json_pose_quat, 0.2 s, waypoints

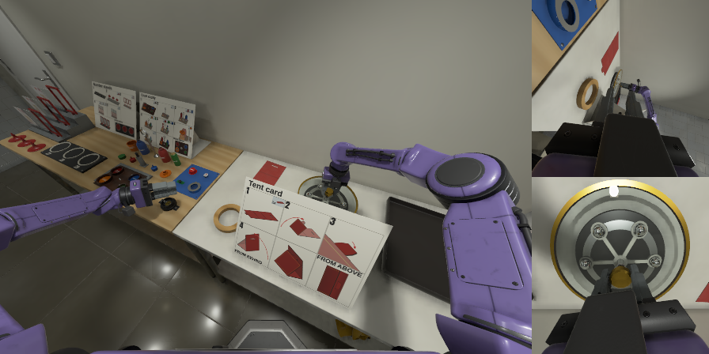R 619 -273 75, 0 0 -100, 23 97 0, 37. L 568 354 159, 46 -86 -23, 11 -21 97, 24. Base. Head 0 46. Camera 131 0 671, 70 0 -72, 0 -100 0
{"right": {"position": [0.619, -0.273, 0.075], "rotation": [0.000, -0.117, -0.993, 0.000], "gripper": 0.037}, "left": {"position": [0.568, 0.354, 0.159], "rotation": [0.601, 0.762, 0.191, 0.149], "gripper": 0.024}, "base": [0.000, 0.000, 0.000], "head": [0.002, 0.801]}

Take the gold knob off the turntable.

{"right": {"position": [0.614, -0.277, 0.087], "rotation": [0.000, -0.120, -0.993, 0.000], "gripper": 0.002}, "head": [0.000, 0.798]}
